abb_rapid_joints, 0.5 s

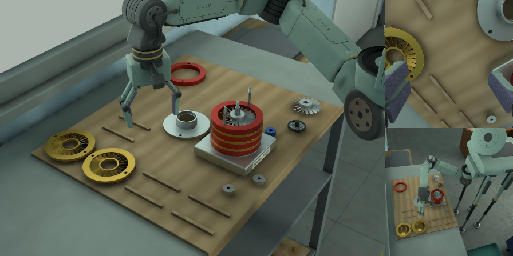R joints 28 107 -79 101 -70 97 -70, 661 204 131, -1 0 -100, -56 -83 1, 97. Torso joints 619. Base. Camera 23 911 780, 48 -65 -59, -81 -59 -1
MoveAbsJ [28.4,107.3,-78.9,101.4,-70.4,97.3,-70.3], vmax, fine, tool0;
g_MoveTo 97.3;
Set_torso [619.2];
Set_base [0.0,0.0,0.0];

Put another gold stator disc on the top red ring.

MoveAbsJ [12.6,100.4,-87.5,82.1,-80.2,93.8,-95.5], vmax, fine, tool0;
g_MoveTo 120.0;
